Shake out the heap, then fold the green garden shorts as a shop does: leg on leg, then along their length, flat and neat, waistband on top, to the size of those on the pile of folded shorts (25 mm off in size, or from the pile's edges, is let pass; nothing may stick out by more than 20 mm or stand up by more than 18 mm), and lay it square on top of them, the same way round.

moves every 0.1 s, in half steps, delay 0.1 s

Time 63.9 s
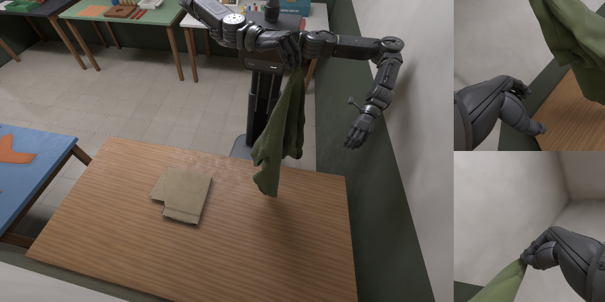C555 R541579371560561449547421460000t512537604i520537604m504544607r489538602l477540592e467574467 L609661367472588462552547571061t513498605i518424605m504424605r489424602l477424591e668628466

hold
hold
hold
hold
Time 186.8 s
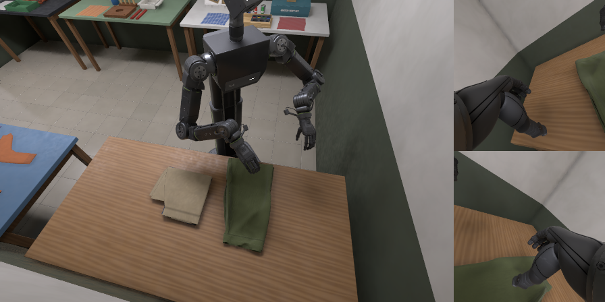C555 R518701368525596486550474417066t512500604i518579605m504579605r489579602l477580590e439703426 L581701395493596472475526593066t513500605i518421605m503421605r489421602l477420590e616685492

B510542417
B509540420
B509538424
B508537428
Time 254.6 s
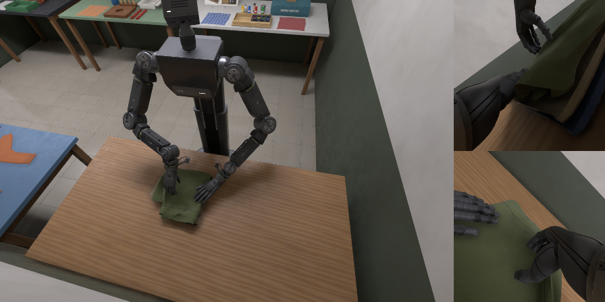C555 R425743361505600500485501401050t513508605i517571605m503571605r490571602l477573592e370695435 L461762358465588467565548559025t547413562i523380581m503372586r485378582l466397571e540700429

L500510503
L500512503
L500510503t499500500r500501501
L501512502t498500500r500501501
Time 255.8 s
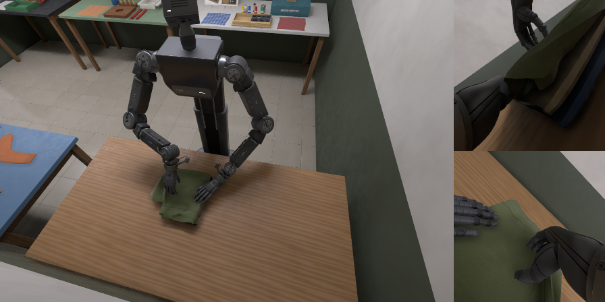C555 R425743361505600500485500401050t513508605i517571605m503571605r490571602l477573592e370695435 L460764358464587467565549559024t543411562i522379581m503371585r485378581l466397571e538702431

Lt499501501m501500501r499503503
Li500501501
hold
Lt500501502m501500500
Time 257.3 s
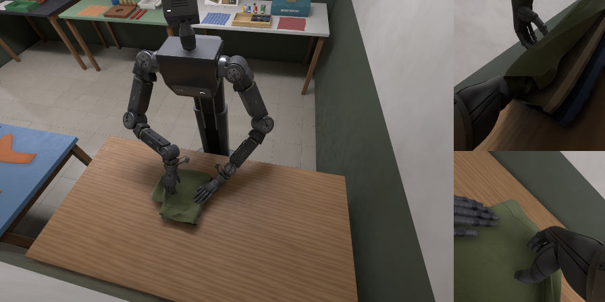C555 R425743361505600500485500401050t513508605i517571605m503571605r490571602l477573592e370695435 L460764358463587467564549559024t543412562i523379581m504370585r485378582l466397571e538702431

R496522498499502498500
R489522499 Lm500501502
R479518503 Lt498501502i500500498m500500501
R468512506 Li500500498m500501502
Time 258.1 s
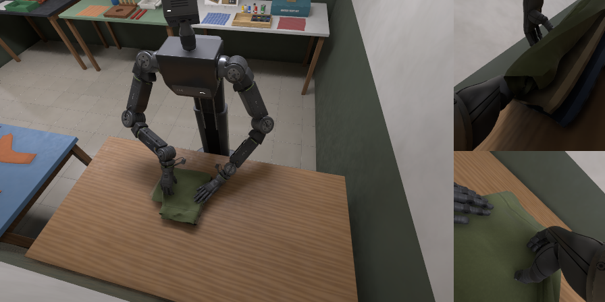C555 R418747363505600499484500401050t513508605i517571605m503571605r490571602l477573592e365695440 L460764358463587467565549559025t543412562i523378580m504370585r485378582l466397571e538702431

R460500506 Li500500499m500501501
R461500507 Li499502503
R458502507e469486514 Li499502505m500501501
R460502509e469484514
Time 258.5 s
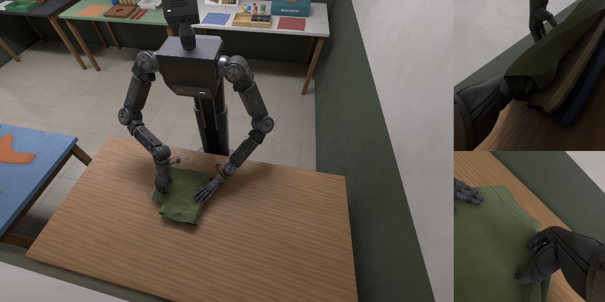C555 R411747364505600499484500401049t513508605i517571605m503570605r490571602l477573592e360694443 L460764358463587468565549559025t543412562i523378578m504371585r485378582l466397571e538702430

R458502507
R460502506t499500499
R460502506 Li500500499
R460500509 Li500500499
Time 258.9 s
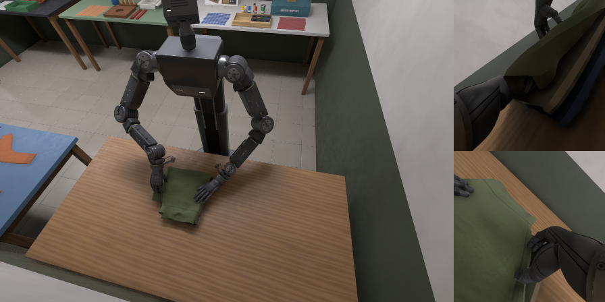C555 R405747365506600499484500401049t513508605i517571605m503571605r490571602l477573592e356692445 L460764358463587468565549559025t543412562i522378581m504371585r485378582l466397571e538702431

R460500509t498499500 Lt500501501i500501501m500501502
R458498507 Li500502502
R460498506
R464492505t501500500 Li500502502m500502501
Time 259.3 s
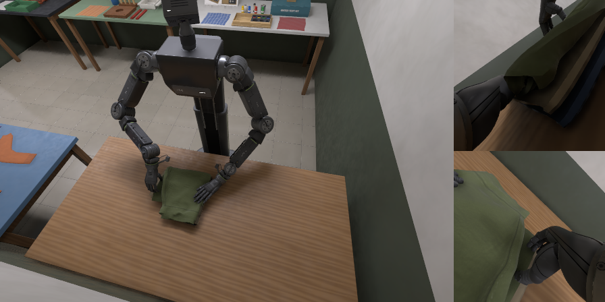C555 R397747367505600499484500401050t512508604i517571605m503571605r490571602l477573592e351689448 L460764358463587468565549559024t542412562i523379581m504371586r485378582l466397571e538702431

R467488508t501500500
R470480508 Lm500501500
R473472508
R476466505
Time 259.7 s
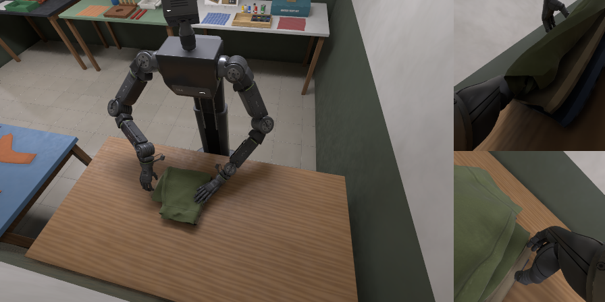C555 R391745368506600499484500401050t513508604i517571605m503571605r490571602l477573592e347686451 L460764358463587468565549559024t543412562i523380581m504371585r485378582l466397571e538702430

R481464503498500501500
R487464503496500501500
R491462505493500501500
R494462505491500502500 Li499501502
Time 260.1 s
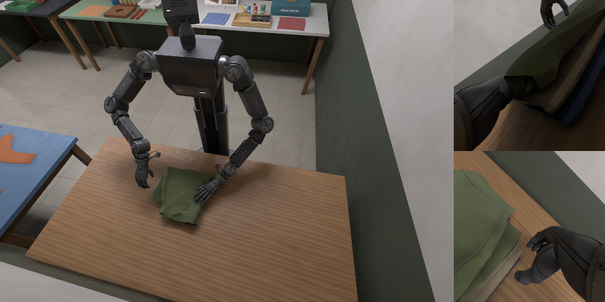C555 R388739369505600497484498401050t513508604i517571605m503571605r490571602l477573592e344683453 L460764358463587468565549559024t543412562i523380581m504371585r485378582l466397571e538702430

R495462504490500501500e482482510
R498462504490500501500
R498464504491500502500
R500472503493500501500 Lt500500501
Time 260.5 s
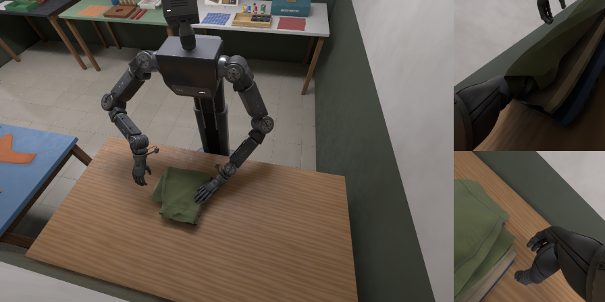C555 R387733369505600492484493402050t513508604i517571605m503571605r490571602l477573592e342681454 L460764358463587468565549559024t543412562i522379581m504371585r485378582l466397571e538702430

R501480502496500501500
R503488500 Lm500500502
Lr499502503
Lt499501501r499502503
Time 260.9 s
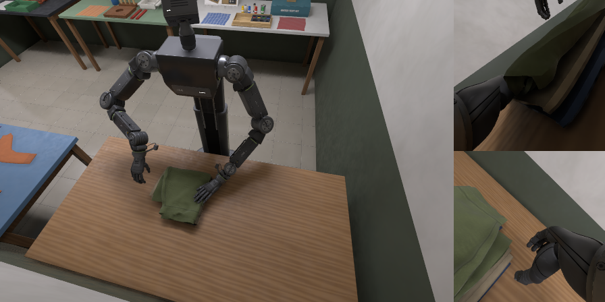C555 R387729370504599489484490402050t513508604i517571605m503571605r490571602l477573592e340680455 L460764358463587467565549559024t543411562i522379581m503371585r485378582l466397571e538702431

Li500502502
Lt499500501
Lt499500501i500502501
hold
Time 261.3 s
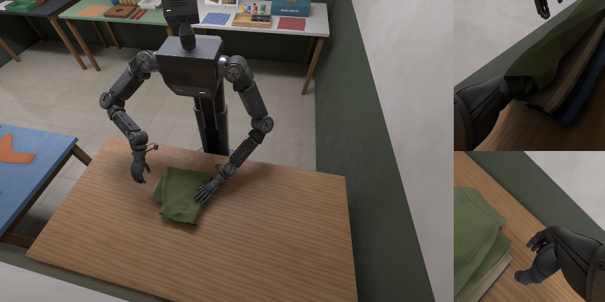C555 R387729370504599489484490402050t513508604i517571605m503571605r490571602l477573592e340680455 L460764358463587467565549559023t542411561i522380582m504371586r485378582l466397571e538702431

hold
R502502496 Lt499501502r499502502
hold
R502502496
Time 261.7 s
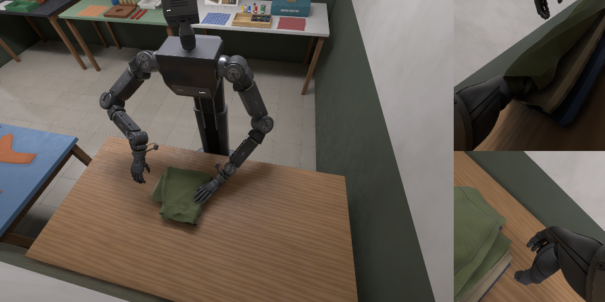C555 R387729370504599489484490402050t513508604i517571605m503571605r490571602l477573592e340680455 L460764358463587467565549559023t542411562i522380581m503371586r485378582l466397571e538702431

Li501501502r499502502
Lr499502501
Lm500501500r499502501
Lr499502501
Rt500503500i500497500m500497500r500497500l500497500 L502514499t499500501r499502500
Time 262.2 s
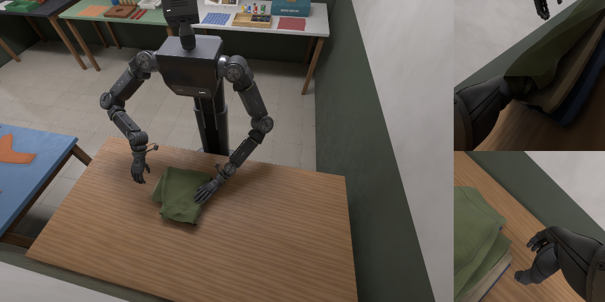C555 R387729370504599489484490402050t513508604i517571605m503571605r490571602l477573592e341680455 L460764358463587467564549558023t542411562i523380582m503372586r485378582l466397571e538702431

R503500495500498500500t500509500i500492500m500492500r500492500l500492500 L502508499i500501501
R506502492500494500500t500512500i500488500m500488500r500488500l500488500 L502498499502498496500r499502499
R512502487503488500500t500511500i500488500m500488500r500488500l500489500 L502482496502498496500t500501501r499501499
R515504481506484500500t500510500i500488500m500488500r500487500l500489500 L500464494503496495500m501500501
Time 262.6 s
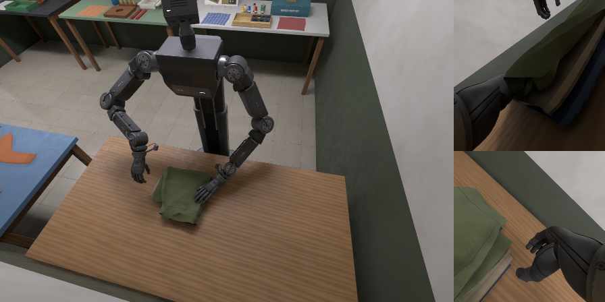C555 R388729369504599489485490402035t513515604i517563605m503563605r490563602l477565592e341680454 L460764358464587467565549559023t542411562i522380582m503372585r485379581l466397571e538702430

R520504477507480499500t500510500i500491500r500494500l500490500 L498452494505492493500r500499499
R523506475507476499500t500509500m500494500r500494500l500495500 L496450493508488493500t501500501i500499499r501497499
R524508476506476500500t500503500i500496500m500496500l500496500 L494456490512482492500t504500500m499500500
R524512476506478500500i500498500m500499500 L491466481515478490500r501500501
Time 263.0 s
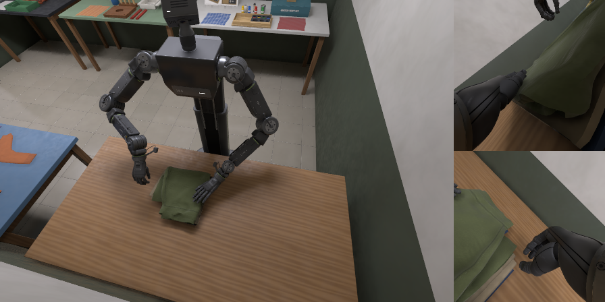C555 R391730365505600494498494400009t513528605i517550606m503550606r490551603l477552592e343680449 L460756356469590469563544564024t543412563i523380582m504371586r485377579l466397571e544695423

R523516477506480500500t500506498i500495499m500497499 L488472474518474487500t503500499r500502503
R523520477506480500500t500502500i500499500m500499500 L485478468517472486500
R520522480504480502500t500504499i500498499m500498499 L484480463517470486500
R518526481503480500500t500499501i500502500m500501500 L483484462517472486500
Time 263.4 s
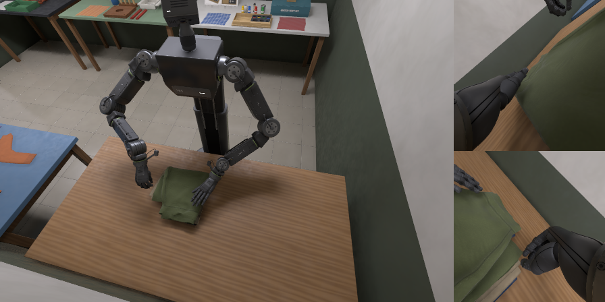C555 R395733360505600498510498401004t513531604i517547605m503548605r490549603l477551592e345680444 L458752352480594474555533577025t547413562i523380582m503371586r485378582l466397571e541691414

R515530487503482500500 L484492463515476490500
R512534489503486500500 L487504467512480492500
R509540495 L491522471506488495500e461504476
R507540496500496500500 L496536477
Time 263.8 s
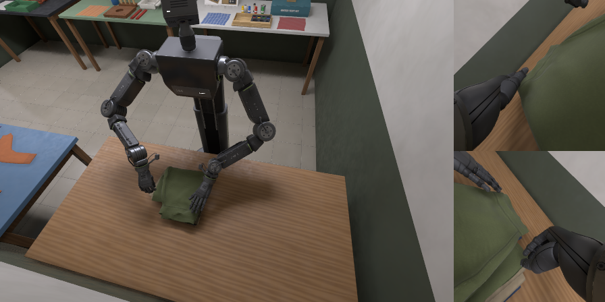C555 R398739358505600501520500402006t513530605i517549605m503549605r490549603l477550592e348681441 L456752345489597480545523586025t547413562i523380582m503371586r485378582l466397571e534691408

R504536499 L497536484
R504526499 L498528491
L499516496500500500500
hold
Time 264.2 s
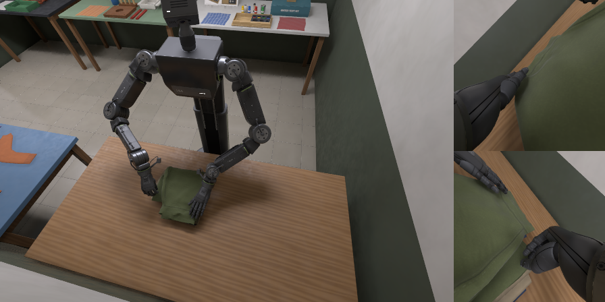C555 R398744357505600501521500402006t513530605i517549605m503549605r490549603l477550592e350683440 L455757343491598480544522587025t547413562i523380582m503371586r485378582l466397571e531692408

R500500503
hold
Lm501500500
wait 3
R501498504
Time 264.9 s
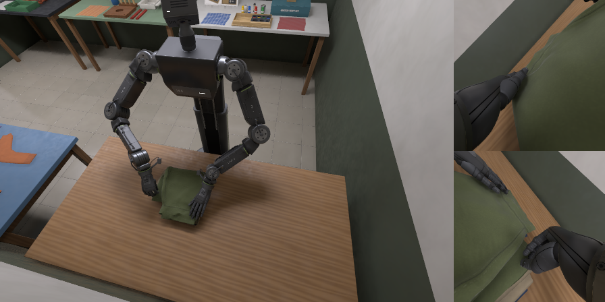C555 R398745357505600501521500402006t513530605i517549605m503549605r490549603l477550592e350683440 L455758342491598481544522587025t547412562i523380582m504371586r485378582l466397571e530693408

R500498506
hold
R500498503
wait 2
L500502503
L501506504
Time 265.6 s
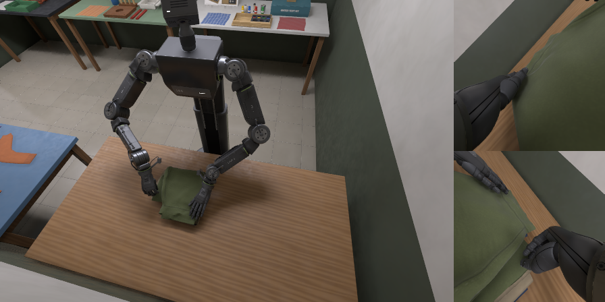C555 R398745358505600501521500402006t513530605i517549605m503549605r490549603l477550592e350683441 L455758342491598481544522587025t547413562i523380582m504371586r485378582l466397571e530693408

L502508506
L502510506m499500500
L501510504
L501510504
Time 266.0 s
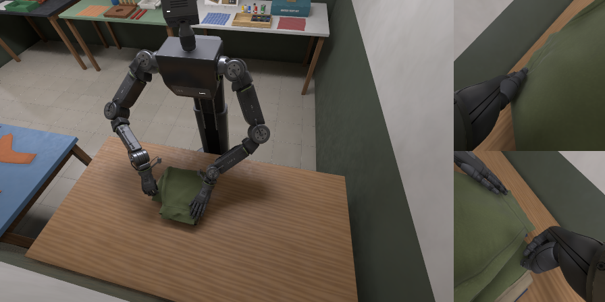C555 R398745358505600501521500402006t513530605i517549605m503549605r490549603l477550592e350683441 L455759343490598480544522587025t547413562i523379581m504370585r485378582l466397571e530693408

Lm500502502r501501501
L503506503
L503506503m500503503
L503508503m500503504r501502503
